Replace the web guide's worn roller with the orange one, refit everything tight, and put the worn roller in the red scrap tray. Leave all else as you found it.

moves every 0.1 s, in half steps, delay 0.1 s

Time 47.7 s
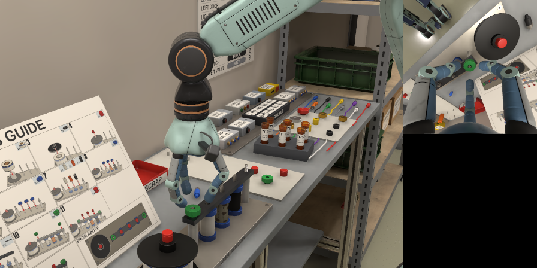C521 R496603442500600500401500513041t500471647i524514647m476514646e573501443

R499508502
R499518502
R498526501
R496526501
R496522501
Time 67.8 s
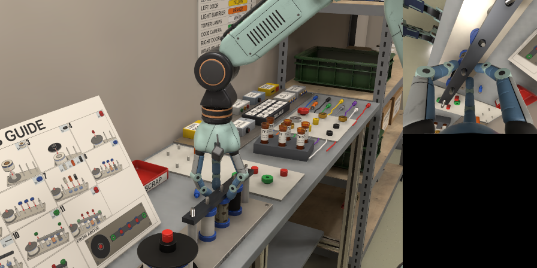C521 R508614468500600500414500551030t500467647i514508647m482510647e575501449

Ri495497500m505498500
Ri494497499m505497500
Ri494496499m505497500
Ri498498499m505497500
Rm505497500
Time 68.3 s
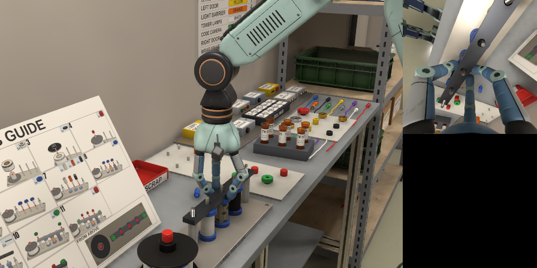C521 R508614468500600500414500551022t500467647i509506648m489507647e575501449

Rm505497499
Rm506496499
Rt500504498i495496497m504497497
Rt500509497i489493494m509493494
Rt500514495i484490490m514490489
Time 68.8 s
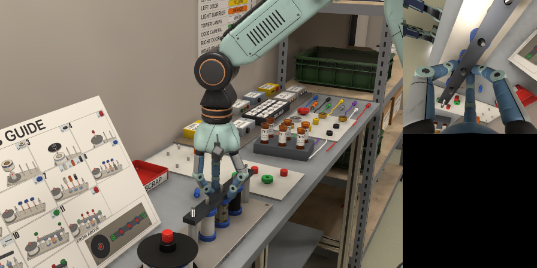C521 R508614468500600500414500551020t500467647i509506647m492506647e575501449

Rt500514496i484490490m516489489
R500496500
R500494500i488489491m514489490
R500490500
R500486500
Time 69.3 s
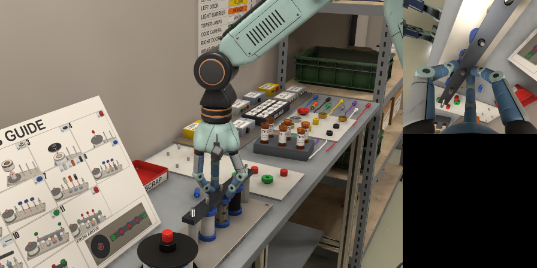C521 R507613468500600500414500551016t500468647i506506646m494506646e576501449

R500476500
R500468500i487491491
R500466500
R501468498
R500480500
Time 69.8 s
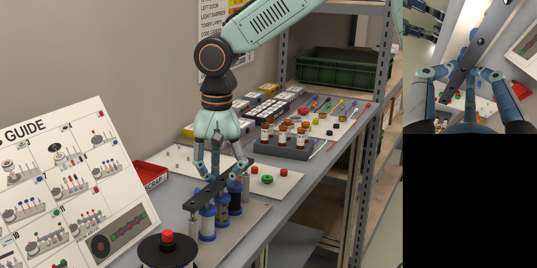C521 R507606468500600500414500551015t500468647i506505646m494505646e579500447

hold
hold
hold
R508496508500478500500
R514494518500456500500
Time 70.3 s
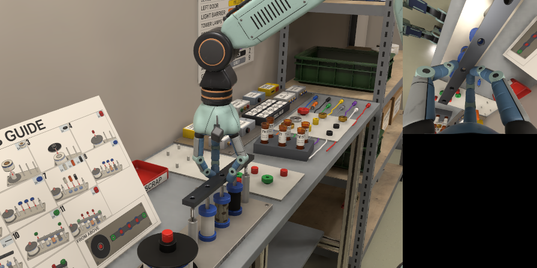C521 R508605469500600500411500545015t500468647i505505646m494505646e580499447

R519494523500444500500
R522498526500440500500
R522500526500440500500
R522500526500438500500
R522498528500438500500
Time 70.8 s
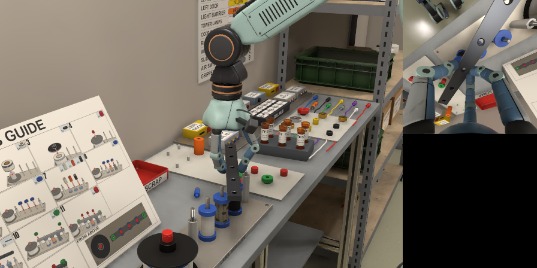C521 R514604476500600500400500491015t500468647i505505646m494505646e583499448

R522498528500438500500
R522498526500438500500
R522500526500440500500
R522500526500440500500
R522500526500438500500
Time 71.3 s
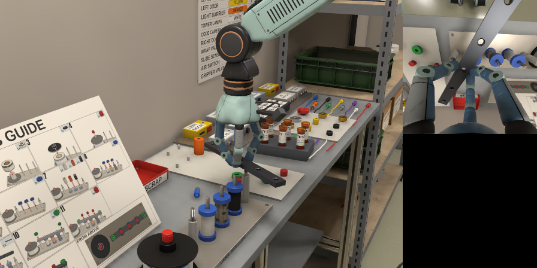C521 R520604484500600499422499437015t500468647i505505646m494505646e585498448

R519506523500442500500
R516512519501450498500
R508508510502470499500
hold
hold
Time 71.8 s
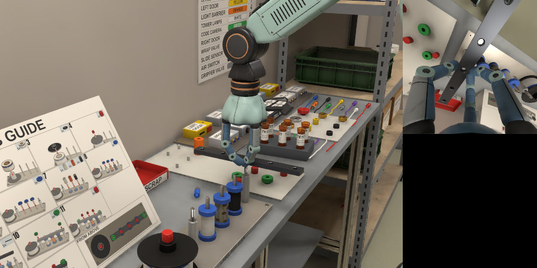C521 R523606488501600500449500414015t500468647i505505646m494505646e585498449

hold
hold
R500502500
R500506500
R500510500
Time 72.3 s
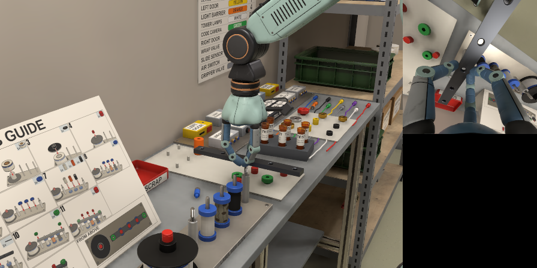C521 R523607488501600500449500414015t500468647i505505646m494505646e584498449

R500514500
R502520501
R502522501
R500524500
R500522500
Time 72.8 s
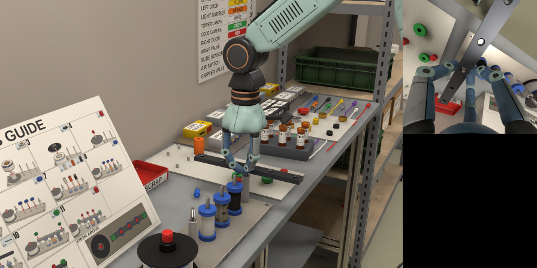C521 R523612488501600500449500414015t500468647i505505646m494505646e583499450

R500512500
hold
hold
R500500500
Rt500510497i490493493m510493493
